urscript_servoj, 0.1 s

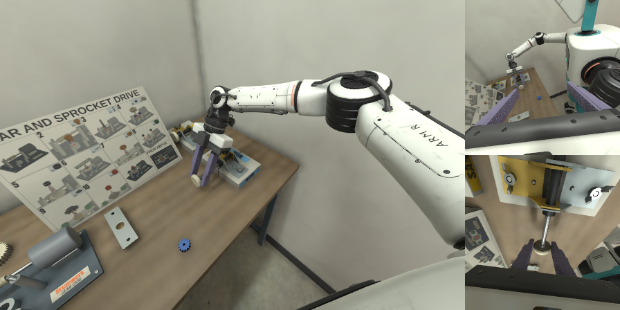R joints 93 16 -111 60 -47 72 92, 522 -26 924, -24 42 -87, -87 -50 0, 45. L joints 99 119 -63 124 -17 87 -53, 223 280 1244, 22 -86 -45, -97 -24 -2, 128. Torso joints 388. Base. Head -17 43. Camera 149 -24 1362, 69 -22 -69, -30 -95 0
servoj([1.6305, 0.2845, -1.9296, 1.0420, -0.8166, 1.2503, 1.6113]) # right
rq_move(166) # right
servoj([1.7322, 2.0809, -1.0935, 2.1587, -0.2977, 1.5194, -0.9248]) # left
rq_move(0) # left
set_torso([0.388])
set_base([0.000, 0.000, 0.0000])
set_head([-0.3016, 0.7575])

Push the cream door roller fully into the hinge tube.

servoj([1.6295, 0.2864, -1.9290, 1.0371, -0.8160, 1.2546, 1.6059]) # right
rq_move(186) # right
